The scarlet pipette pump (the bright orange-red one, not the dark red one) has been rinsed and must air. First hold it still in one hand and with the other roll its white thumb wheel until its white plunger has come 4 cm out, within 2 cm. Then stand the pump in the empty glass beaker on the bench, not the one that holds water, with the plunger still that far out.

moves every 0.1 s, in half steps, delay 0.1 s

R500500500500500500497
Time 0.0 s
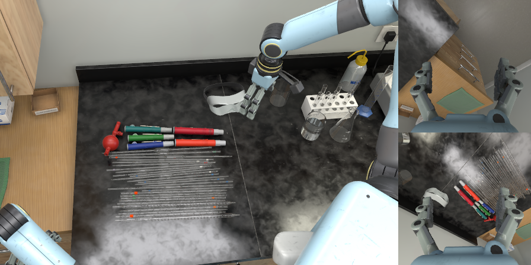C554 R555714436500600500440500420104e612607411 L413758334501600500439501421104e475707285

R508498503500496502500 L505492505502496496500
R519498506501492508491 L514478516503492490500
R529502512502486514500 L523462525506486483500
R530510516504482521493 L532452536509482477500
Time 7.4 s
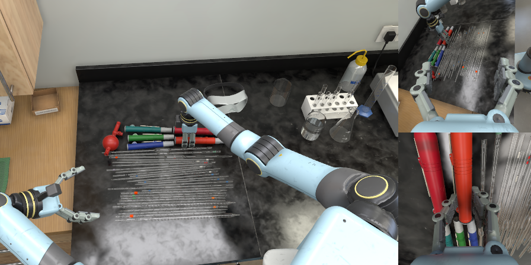C554 R507798456499600500504500400022e559728397 L444732368574548546533533412104e464705293

R497446492498498504500 L518494504497494477500
R492430479495498507500 L524494505495494471500
R483426454488498517500 L528494503494494467500
R472430430483498524500 L528490505494494467500
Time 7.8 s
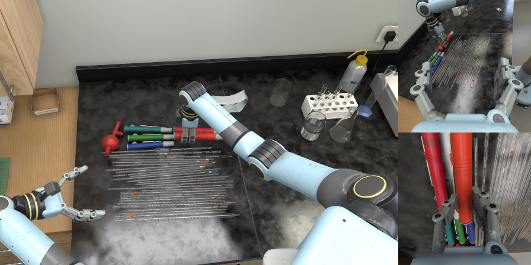C554 R505787454495600498505499400022e562731396 L447731370580537547540524412104e464705294

R466434415478498530500 L528490503494494465500
R463432409476496531500 L526488501494494465500
R463430407476496533500 L524490499494496465500
R463430407476496533500 L522490501494496465500
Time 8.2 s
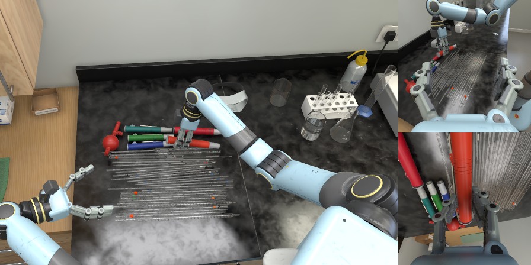C554 R500775439478597487507488401022e569739393 L452730370585521549548511413104e466710293

R463430407476496533500 L522488501494498465500
R463430407476496533500 L522490499492498465500
R463428407476496535500 L523488497492498465500
R463428407476496535500 L521488496494498465500
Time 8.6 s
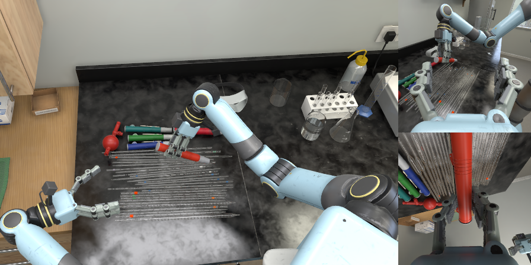C554 R491760419455584471515475404022e573744389 L457727370587501550550492414104e468716292

R463428407476496533500 L521486496494500465500
R463426407476496533500 L519486494494500465500
R463426409476496533500 L519488494492500465500
R463426409476496535500 L517488492494500465500
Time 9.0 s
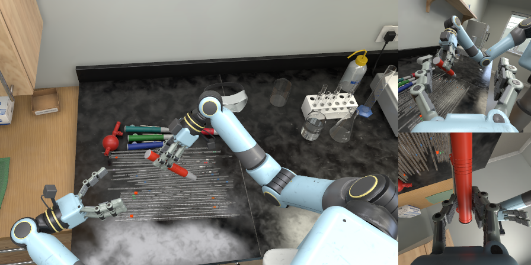C554 R484745400438566458524465410022e574749384 L461725369584482551546476415104e473725290

R465426409476496535500 L517486492494502467500
R466430413478496534500 L515488492494502467500
R474442430483498526500 L511490493495502473500
R482460451488498519500 L509494495498502482500
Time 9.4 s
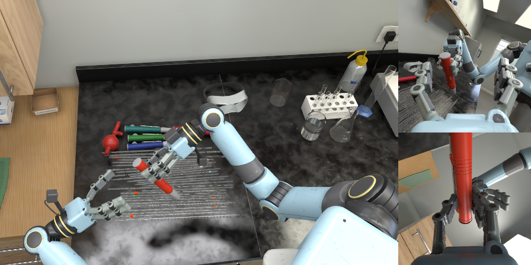C554 R477731383427543448535459416022e572753375 L464722368579466551538461416104e479733288

R491480475 L504496497499502490500
R497492492496500503500
L500500500500500500500
hold
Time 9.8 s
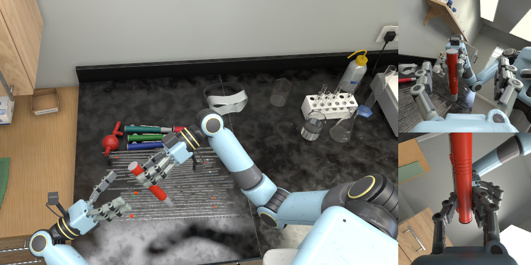C554 R475728378425537446538457418022e571754371 L464722367577461551534458416104e481736287

L506496503
L533492514
L559486527498500498500
L567480532
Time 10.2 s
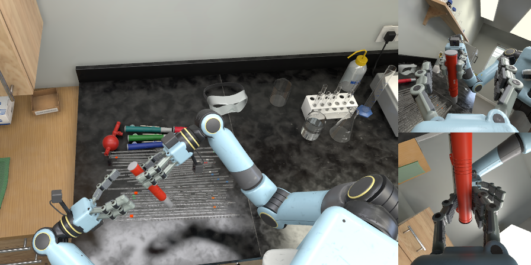C554 R475728378424537446538457418022e571754371 L468721369577461551535458416104e482737288

R502498500 L553476527
L533482510
L519492494
L514504488
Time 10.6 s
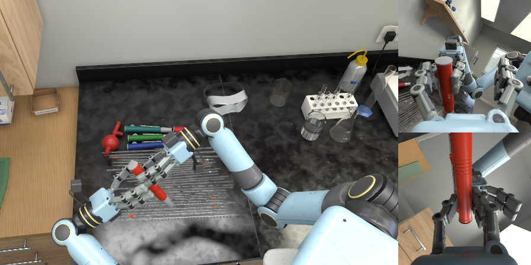C554 R475728378424537446538457418022e571754371 L477717374577461551534458416104e491742290

L515514492
L506516499
L495510505
L487496508
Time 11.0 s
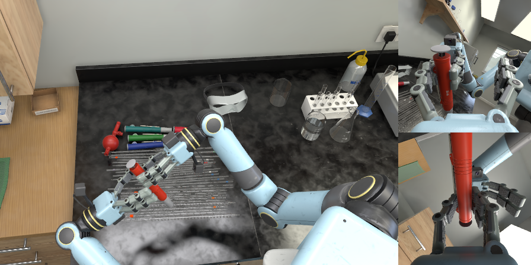C554 R475728378424537446538457418022e571754371 L479719373576461551535458416104e494744289

L485484506
L496482498
L507488489
L516502488
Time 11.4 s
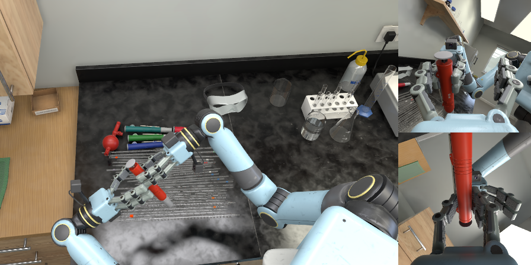C554 R475728378424537446538457418022e571754371 L478717373577461551534458416104e491742290

L515514492
L508516501
L497510508
L489496509
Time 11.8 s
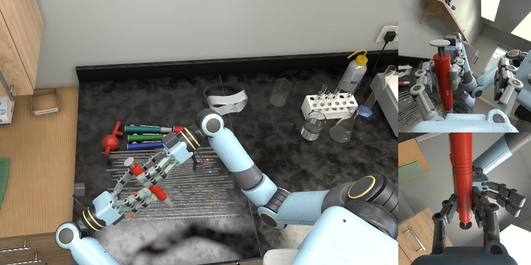C554 R475728378424537446538457418022e571754371 L479719373576461551535458416104e494744289

L485484504
L496482498
L507488491
L515502490
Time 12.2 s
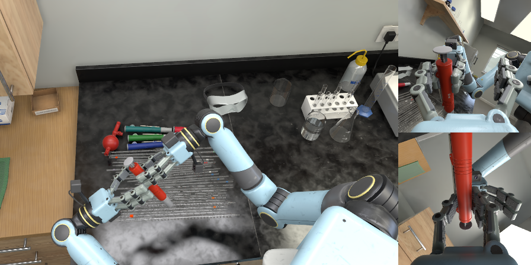C554 R475728378424537446538457418022e571754371 L478717373577461551534458416104e491742290

L515516492
L508518499
L497510506
L487494508
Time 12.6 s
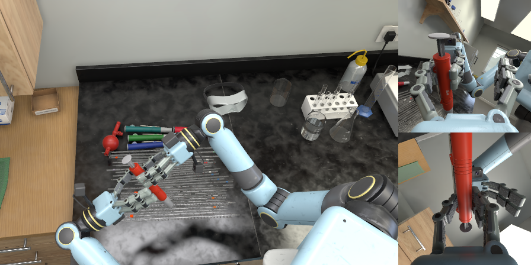C554 R475728378425537446538457418022e571754371 L479719373576461551535458416104e494744289

L485482506
L496482498
L509490489
L516504488
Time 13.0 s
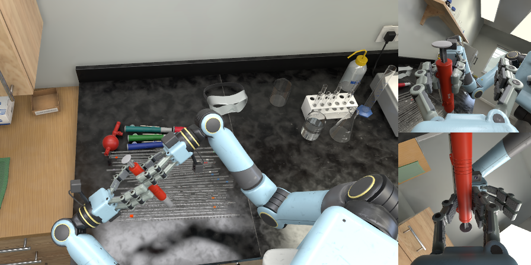C554 R475728378424537446538457418022e571754371 L478717373577461551534458416104e491742290

L515514492
L506516501
L497512506
L495506507
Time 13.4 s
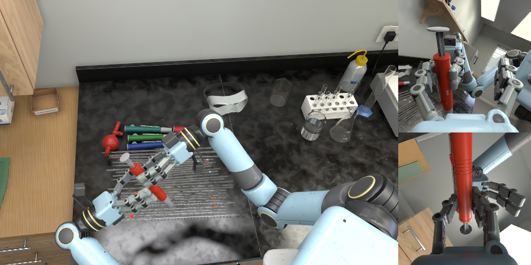C554 R475728378424537446538457418022e571754371 L479719373576461551535458416104e493744289

hold
hold
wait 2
R508496503 L489504493
R515492510 L476512483
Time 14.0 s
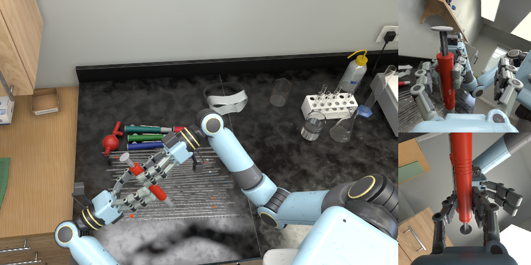C554 R475728378424537446538457418022e571754371 L479720374577461551534458416104e492743290

R523490523500502498500 L461520475
R530490536500508496500 L453524470
R536494555501518492500 L450524468
R538502571502528486500 L452526468
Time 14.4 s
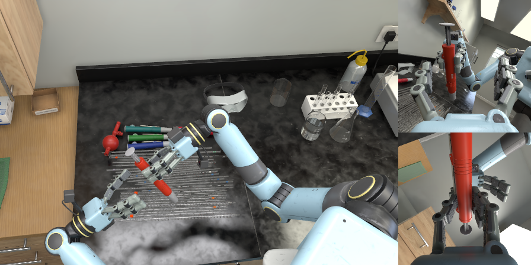C554 R479726381424537447536456418022e575753376 L473723370577461551534458416104e487741287

R539506579502534484500 L459520475
R538508583502536484500 L468516480
R542508584504536484500 L483508490
R546508586504538484500 L495502495
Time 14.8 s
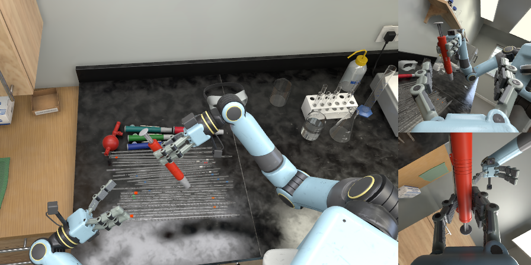C554 R486727396419545463515455412022e587751386 L463728364576461551534458416104e480737285

R548506586504538484500
R550508587504538486500
R554508585506538487500
R556508585506538487500
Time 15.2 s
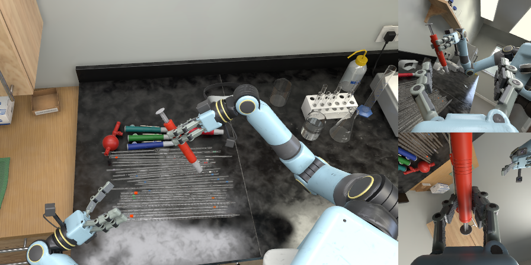C554 R497729416418556488484457411022e601746395 L462729363577461551534458416104e479736285

R560508588508538487500
R562508588508538487500
R564508586507538489500
R566508587507538489500
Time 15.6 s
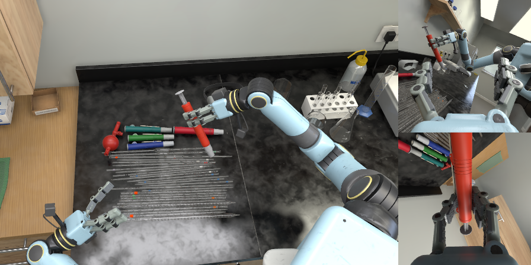C554 R509730434423563512457464418022e615738402 L462729363577461551534458416104e479736285

R570508587509538489500
R572508585509538491500
R574510586511538491500
R576510586511540491500
